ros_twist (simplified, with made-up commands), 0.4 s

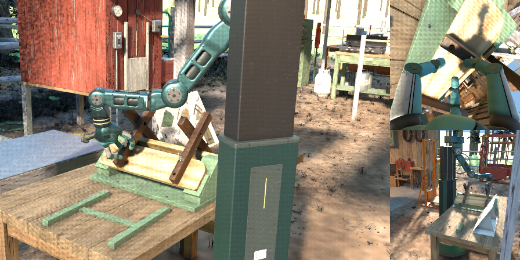R 326 310 135, 36 -61 -70, 43 -56 71, 43, tips 0 -31 153, 24 14 151, -27 15 152. Base. Camera -1286 780 641, 88 -42 -25, -42 -91 4

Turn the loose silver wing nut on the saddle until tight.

twist: {linear: {x: 0.057, y: -0.037, z: 0.051}, angular: {x: 0.00, y: 0.00, z: 0.00}}
gripper: {position: 0.045}
thumb: {thumb_x: 0.000, thumb_y: 0.000, thumb_z: 0.000}
index: {index_x: 0.003, index_y: 0.003, index_z: 0.002}
middle: {middle_x: 0.000, middle_y: 0.000, middle_z: 0.000}
cmd_vel: {linear: {x: 0.000, y: 0.000}, angular: {z: 0.000}}
